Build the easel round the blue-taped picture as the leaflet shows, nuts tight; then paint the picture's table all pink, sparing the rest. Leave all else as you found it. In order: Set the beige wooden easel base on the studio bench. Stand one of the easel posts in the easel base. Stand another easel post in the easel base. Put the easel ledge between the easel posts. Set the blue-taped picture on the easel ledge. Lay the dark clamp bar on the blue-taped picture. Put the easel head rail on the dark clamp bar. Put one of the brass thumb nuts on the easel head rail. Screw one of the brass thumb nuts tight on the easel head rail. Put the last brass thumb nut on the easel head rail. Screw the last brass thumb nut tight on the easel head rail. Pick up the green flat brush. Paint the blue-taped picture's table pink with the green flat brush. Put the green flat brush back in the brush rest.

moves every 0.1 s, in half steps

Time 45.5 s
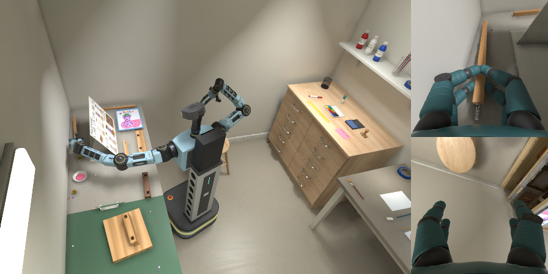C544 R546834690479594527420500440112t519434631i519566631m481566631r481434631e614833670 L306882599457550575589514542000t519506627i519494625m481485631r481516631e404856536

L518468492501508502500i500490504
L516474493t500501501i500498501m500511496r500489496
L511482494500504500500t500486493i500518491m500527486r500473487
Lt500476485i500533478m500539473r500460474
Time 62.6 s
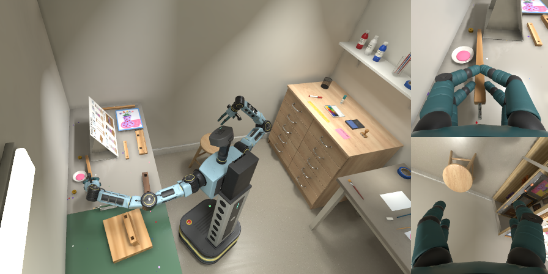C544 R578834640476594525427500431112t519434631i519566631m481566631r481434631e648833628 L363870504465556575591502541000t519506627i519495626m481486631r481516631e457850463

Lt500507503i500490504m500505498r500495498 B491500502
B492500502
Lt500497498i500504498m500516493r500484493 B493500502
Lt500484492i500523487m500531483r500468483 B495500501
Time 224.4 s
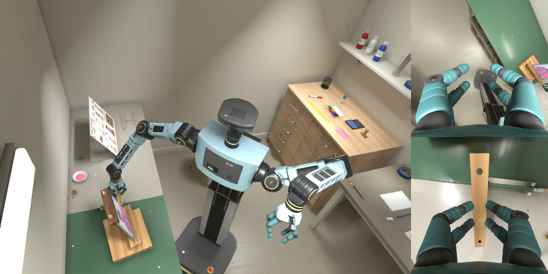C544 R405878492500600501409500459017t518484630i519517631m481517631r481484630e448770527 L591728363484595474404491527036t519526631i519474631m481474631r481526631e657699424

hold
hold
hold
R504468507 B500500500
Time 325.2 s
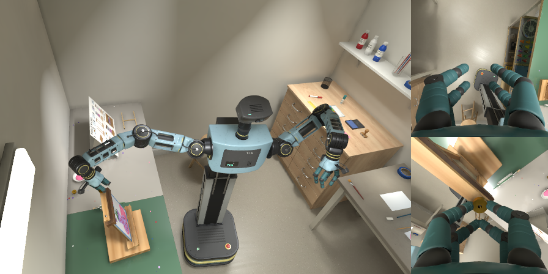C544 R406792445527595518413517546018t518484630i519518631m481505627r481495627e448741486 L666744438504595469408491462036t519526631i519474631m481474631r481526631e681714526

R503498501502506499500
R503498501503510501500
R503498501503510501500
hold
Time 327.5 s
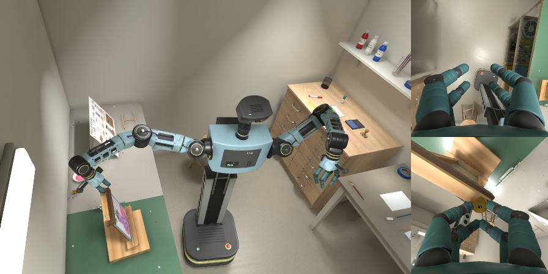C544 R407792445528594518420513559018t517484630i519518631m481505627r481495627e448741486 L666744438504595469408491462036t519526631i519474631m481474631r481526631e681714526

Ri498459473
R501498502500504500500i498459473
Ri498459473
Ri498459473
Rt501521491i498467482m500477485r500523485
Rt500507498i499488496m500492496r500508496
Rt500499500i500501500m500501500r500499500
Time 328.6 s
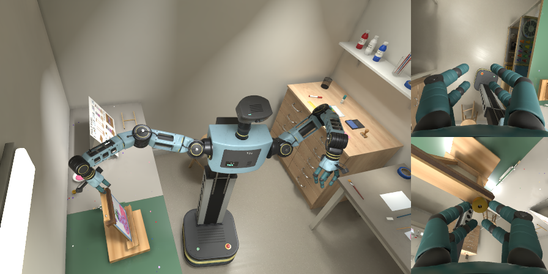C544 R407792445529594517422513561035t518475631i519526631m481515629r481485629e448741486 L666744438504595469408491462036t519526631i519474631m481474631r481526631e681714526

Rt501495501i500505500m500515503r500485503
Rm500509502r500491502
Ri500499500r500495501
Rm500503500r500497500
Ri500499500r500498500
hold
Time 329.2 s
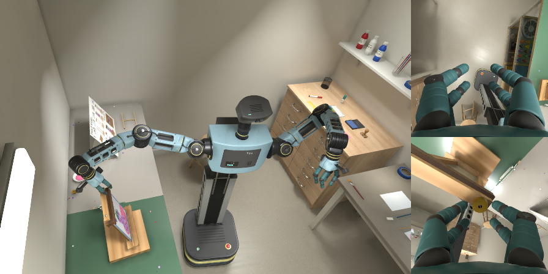C544 R407792445529594517422513561040t518472632i519528631m481528631r481472631e448741486 L666744438504595469408491462036t519526631i519474631m481474631r481526631e681714526

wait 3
R501494502
R496474499e502494487
R491452497e502490474
R485438494e507486462
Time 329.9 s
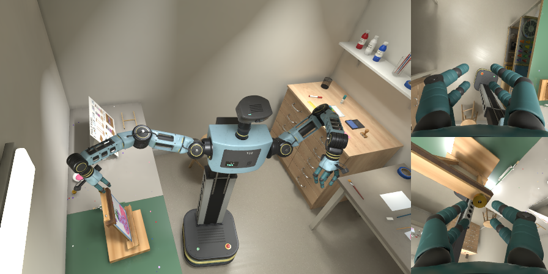C544 R406787444529594517422513561040t518472632i519528631m481528631r481472631e449740484 L666744438504595469408491462036t519526631i519474631m481474631r481526631e681714526

R487438494e507484458
R492458496
R498478501
hold
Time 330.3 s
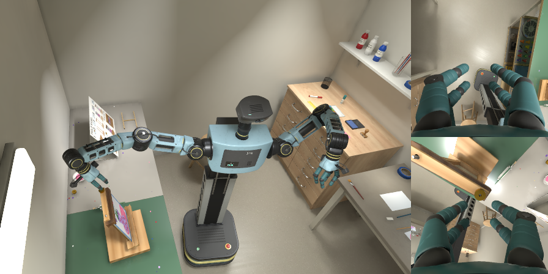C544 R404780443529594517422513561040t518472632i519528631m481528631r481472631e449738479 L666744438504595469408491462036t519526631i519474631m481474631r481526631e681714526

hold
hold
R503498501 B500499499
B496494491
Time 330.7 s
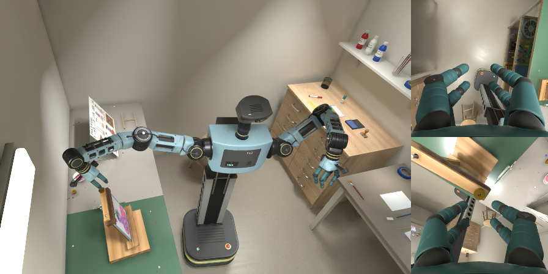C544 R404780444529594517422513561040t518472632i519528631m481528631r481472631e449738479 L665744438503595469408491463036t519526631i519474631m481474631r481526631e681714526

B489485475
B482476458
B476468445
B472463437
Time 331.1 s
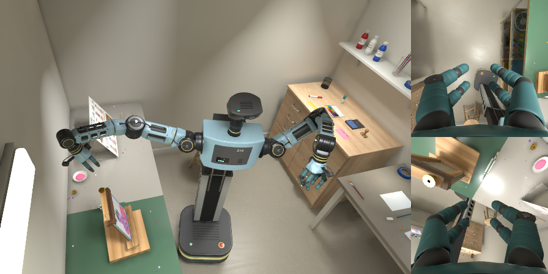C544 R385780474530594513431512571040t518472632i519528631m481528631r481472631e436738499 L643744433499595469404491475036t519526631i519474631m481474631r481526631e672714520

B471461433
B472463436
B476467444
B481475457
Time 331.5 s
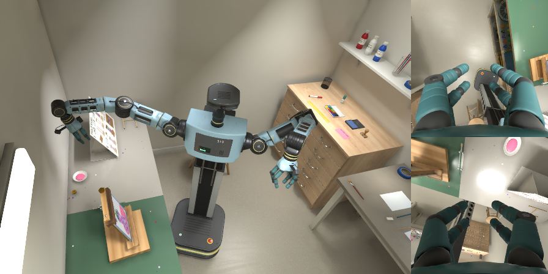C544 R363781519533594507445513582040t518472632i519528631m481528631r481472631e420738534 L610744432494595470401492493036t519526631i519474631m481474631r481526631e655714511

B489484473
hold
hold
hold
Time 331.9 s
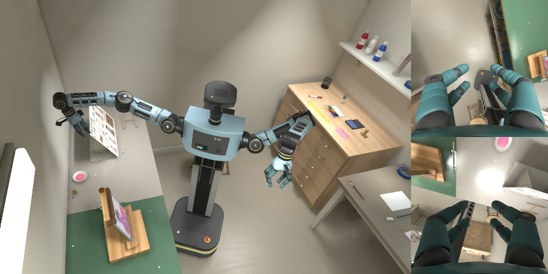C544 R362780526533594506447513584040t518472632i519528631m481528631r481472631e417738544 L606744432493595470400491496036t519526631i519474631m481474631r481526631e651715509

hold
hold
hold
hold
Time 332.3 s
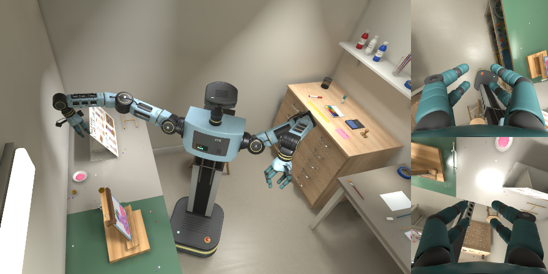C544 R361780526533594506447513584040t518472632i519528631m481528631r481472631e416738544 L606744432493595470400492496036t519526631i519474631m481474631r481526631e650714509

hold
hold
hold
R503506501e499508498 L503506501e500506500
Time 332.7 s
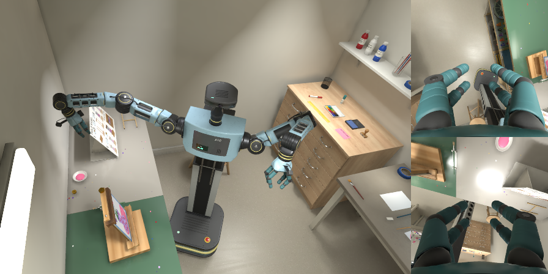C544 R362780526533594506447513584040t518472632i519528631m481528631r481472631e416738544 L606744432493595470400491496036t519526631i519474631m481474631r481526631e651714509

R501522502e499522498 L501520502e500520500
R501540504e500538500 L501538504e500538500
R503552501e501550502 L503554501e500550500
R504556501e501556504 L503560501e503556501
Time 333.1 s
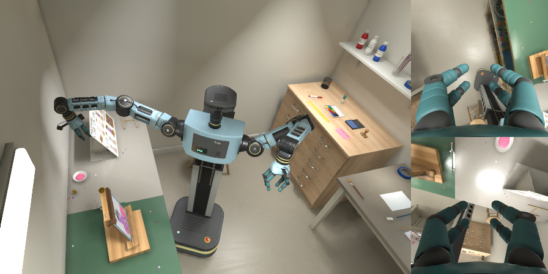C544 R361788526533594506447513584040t518472632i519528631m481528631r481472631e416744544 L606751432493595470400492496036t519526631i519474631m481474631r481526631e651720509

R504554501e501554502 L504558501e502554499
R504544501e499550498 L504546501e500550500
R503526501e501536496 L503528501e497534499
hold
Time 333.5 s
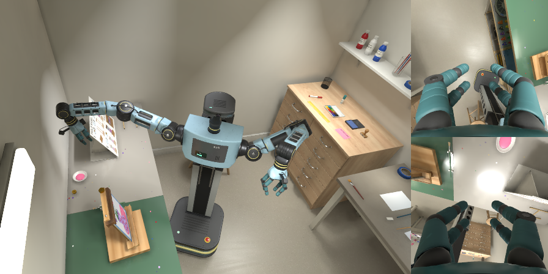C544 R362795526533594506447513584040t518472632i519528631m481528631r481472631e416753544 L606759432493595470400491496036t519526631i519474631m481474631r481526631e651729509

hold
hold
R499516498493486504500t500501499i500498500m500499500r500501500e504494511
R496534493489470510500e507492523
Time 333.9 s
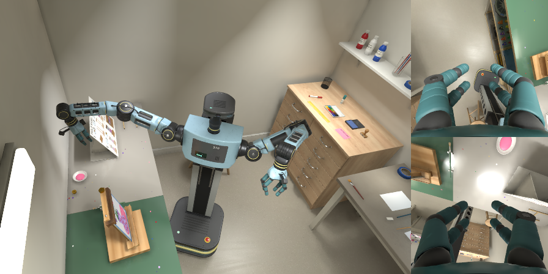C544 R361797525531595506443514581039t518473631i519528631m481528631r481473631e416753544 L606759432493595470400491496036t519526631i519474631m481474631r481526631e650729509

R496554487482454514500e512492536
R494566481479442519500
R495570478478434522500
R494572477478432524500
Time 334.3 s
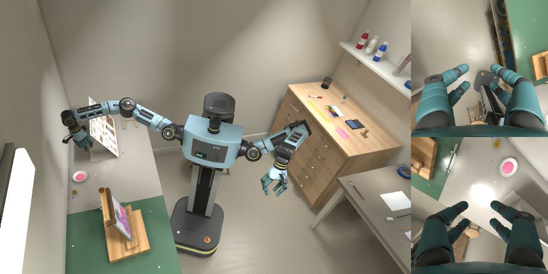C544 R359809522518598503417514554037t518473631i519527631m481527631r481473631e419752550 L606759432493595470400491496036t519526631i519474631m481474631r481526631e650729509

R496570476481432525500
R498568475483430525500
R498566473485430526500
R498566473490430526500
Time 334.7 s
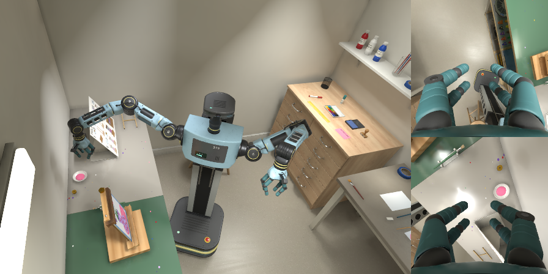C544 R358822517503600498401503512037t518473631i519527631m481527631r481473631e421752556 L606759432493595470400491496036t519526631i519474631m481474631r481526631e650729509

R498566473492430528500
R498566473495430529500
R496566476497430530500
R494566477502432531500
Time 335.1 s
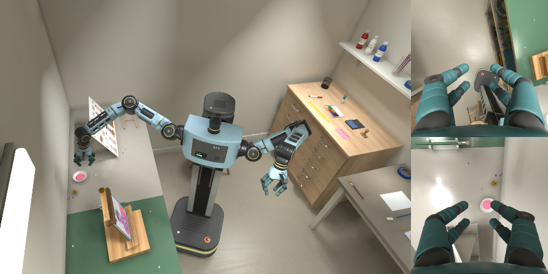C544 R357834512487599494406486469037t518473631i519527631m481527631r481473631e422754559 L606759432493595470400491496036t519526631i519474631m481474631r481526631e650729509

R493564477504432532500
R492564475506432532500
R490564476509432533500
R488564477513434534500
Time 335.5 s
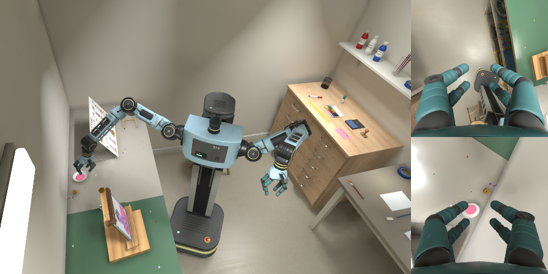C544 R354846508471595489431472433037t518473631i519527631m481527631r481473631e421756558 L606759432493595470400491496036t519526631i519474631m481474631r481526631e650729509

R484564478516434535500
R482564478517436534500
R479564480520438536500
R475562481523438537500
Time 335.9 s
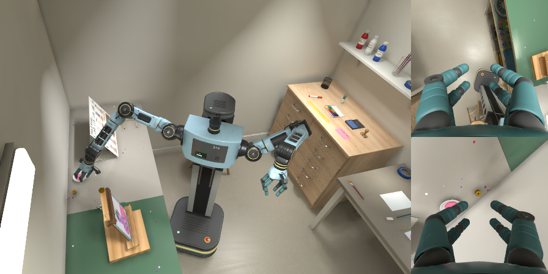C544 R350858503457589485470470410037t518473631i519527631m481527631r481473631e418760553 L606759432493595470400491496036t519526631i519474631m481474631r481526631e650729509

R469562483525440538500
R462562485529440537500
R452560488531442538500
R445558493531446538500
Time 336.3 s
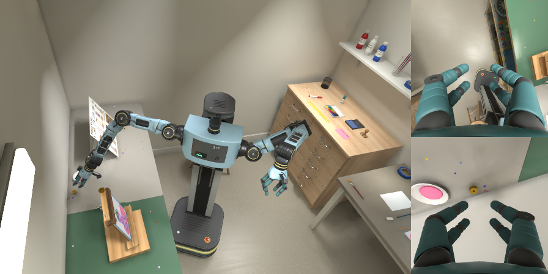C544 R343869500444581481511485402037t518473631i519527631m481527631r481473631e415768546 L606759432493595470400491496036t519526631i519474631m481474631r481526631e650729509

R446546496526456534500
R453534498521468527500
R469516502
R485504501505494509500
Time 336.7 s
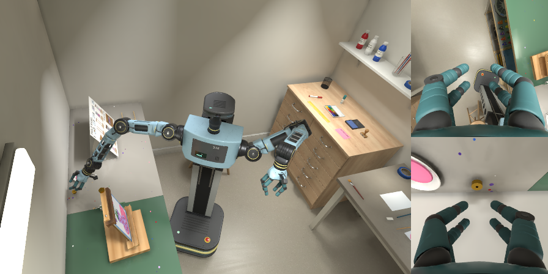C544 R335875500437575479531499405037t518473631i519527631m481527631r481473631e414777540 L606759432493595470400491496036t519526631i519474631m481474631r481526631e650729509

hold
hold
hold
hold
R501498502
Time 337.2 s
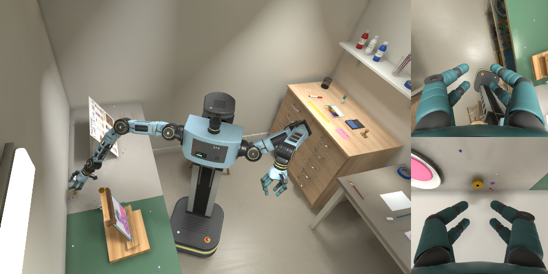C544 R335875500437574479531499405037t518473631i519527631m481527631r481473631e414778539 L606759432493595470400491496036t519526631i519474631m481474631r481526631e650729509

R494506502
R485520499501500502500
R477540499
R474560498503502501500 L503500501
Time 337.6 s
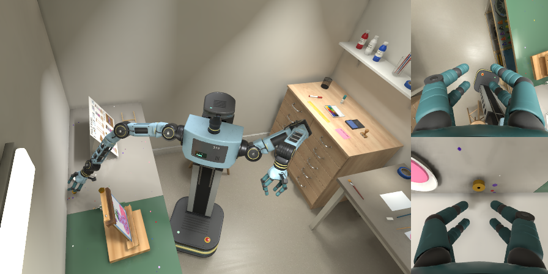C544 R332880500436574479531500405037t518473631i519527631m481527631r481473631e414782536 L606759432493595470400491496036t519526631i519474631m481474631r481526631e650729509

R479566499
R488556495
R497536499
R502516499
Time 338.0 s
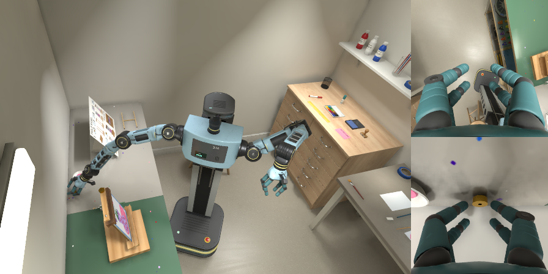C544 R330889499436574480530501405037t518473631i519527631m481527631r481473631e416794528 L606759432493595470400491496036t519526631i519474631m481474631r481526631e650729509

hold
hold
hold
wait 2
Rt500505500i500494500m500494500r500506500
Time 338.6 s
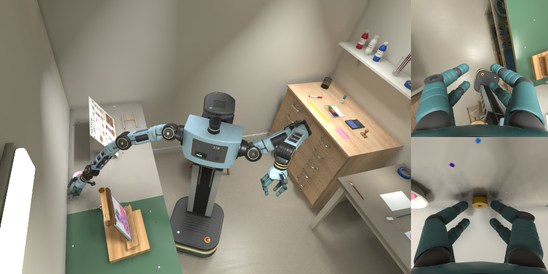C544 R330890499436574481530501405037t518473631i519526631m481527631r481473631e417795528 L606759432493595470400491496036t519526631i519474631m481474631r481526631e650729509

Rt500511500i500488500m500488500r500512500
Rt500511500i500488500m500488500r500512500
Rt500503501i500498500m500498500r500502500
Rt500507497i500487494m500489495r500511495
